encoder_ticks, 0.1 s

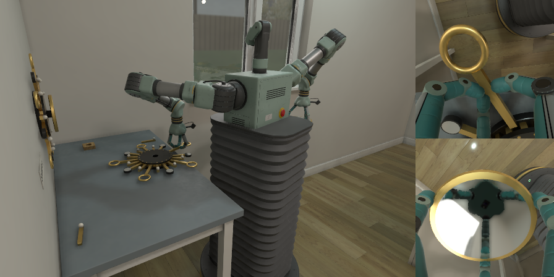R joints 31 138 -87 130 -87 39 65, 64 -553 950, 0 0 -100, -1 100 0, 137, tips 0 -79 147, 65 38 148, -66 39 147. L joints 98 33 -124 119 -118 68 -105, 414 141 855, 2 -5 -100, -99 -12 -2, 7, tips 0 17 132, 5 -6 132, -7 -6 131. Torso joints 375. Base. Camera -628 970 1404, 66 -67 -35, -71 -70 1
2405,3615,1053,3527,1063,2494,2792,137,0,-79,147,65,38,148,-66,39,147,3168,2420,640,3398,703,2821,854,7,0,17,132,5,-6,132,-7,-6,131,375,0,0,2048

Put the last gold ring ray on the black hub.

2405,3615,1054,3527,1064,2494,2791,122,3,-68,150,43,29,151,-43,28,151,3164,2429,634,3399,697,2817,851,0,0,8,126,-4,2,123,1,1,124,375,0,0,2048
